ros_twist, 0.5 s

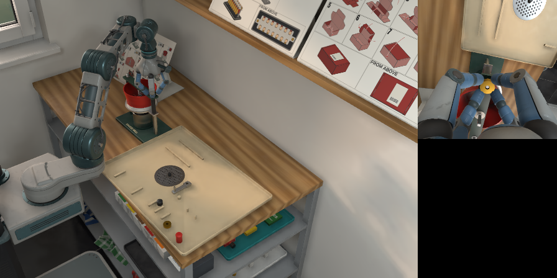R 583 121 233, 0 0 -100, -87 50 0, 26, tips 0 -23 157, 23 0 157, 0 22 157, -22 0 157. Base. Camera -183 -1283 1263, 47 62 -63, 80 -60 1

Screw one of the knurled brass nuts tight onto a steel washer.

twist: {linear: {x: -0.001, y: 0.000, z: 0.001}, angular: {x: 0.00, y: -0.01, z: 1.61}}
gripper: {position: 0.031}
thumb: {thumb_x: 0.000, thumb_y: 0.000, thumb_z: 0.000}
index: {index_x: 0.000, index_y: 0.000, index_z: 0.000}
middle: {middle_x: 0.000, middle_y: 0.005, middle_z: 0.000}
ring: {ring_x: -0.003, ring_y: 0.000, ring_z: 0.000}
cmd_vel: {linear: {x: 0.000, y: 0.000}, angular: {z: 0.000}}
